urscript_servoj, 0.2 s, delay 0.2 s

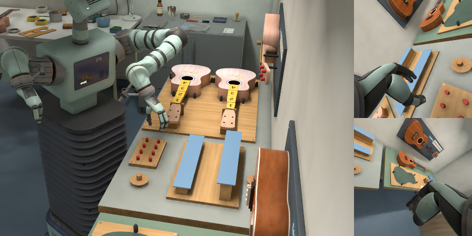R joints 108 125 -78 125 118 -88 67, 382 -434 287, 0 0 -100, 97 -25 0, 0, tips 17 37 67, 15 39 104, 5 37 62. L joints 111 32 -88 98 97 -96 128, 510 -35 152, -1 0 -100, -100 -9 1, 43, tips 12 -12 104, 20 -67 105, 5 -67 105. Torso joints 236. Base. Camera 1437 -1003 934, -57 66 -49, 76 65 2
servoj([1.8777, 2.1730, -1.3685, 2.1874, 2.0584, -1.5288, 1.1737]) # right
rq_move(255) # right
set_thumb([0.017, 0.037, 0.067]) # right
set_index([0.015, 0.039, 0.104]) # right
set_middle([0.005, 0.037, 0.062]) # right
servoj([1.9367, 0.5591, -1.5363, 1.7096, 1.6861, -1.6700, 2.2290]) # left
rq_move(120) # left
set_thumb([0.012, -0.012, 0.104]) # left
set_index([0.020, -0.067, 0.105]) # left
set_middle([0.005, -0.067, 0.105]) # left
set_torso([0.236])
set_base([0.000, 0.000, 0.0000])

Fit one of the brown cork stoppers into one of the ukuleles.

servoj([1.8781, 2.1731, -1.3679, 2.1881, 2.0593, -1.5290, 1.1745]) # right
set_index([0.015, 0.040, 0.105]) # right
servoj([1.9172, 0.2162, -1.5107, 1.2406, 1.6432, -1.6197, 2.0847]) # left
rq_move(119) # left
set_thumb([0.013, -0.011, 0.105]) # left
set_index([0.021, -0.067, 0.105]) # left
set_base([0.000, 0.000, 0.0001])
